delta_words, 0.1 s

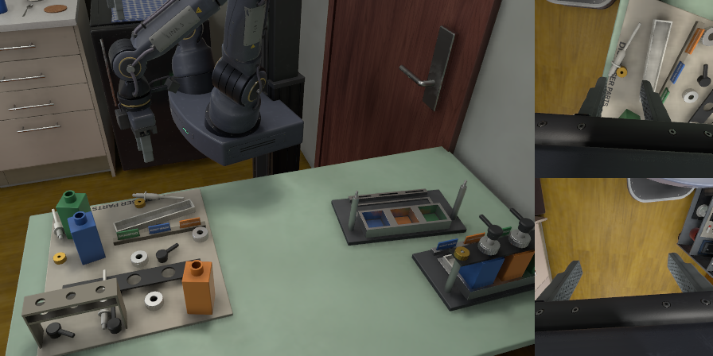R -462 470 1425, 0 100 0, 47 0 -88, 110. L -278 612 873, 0 100 0, 46 0 -89, 42. Base. Camera 775, 0 62 78, 100 -1 0

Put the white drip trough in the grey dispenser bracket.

R right 0 L right 5 down 42 near 34 tipnear 1 close 20 B500500500
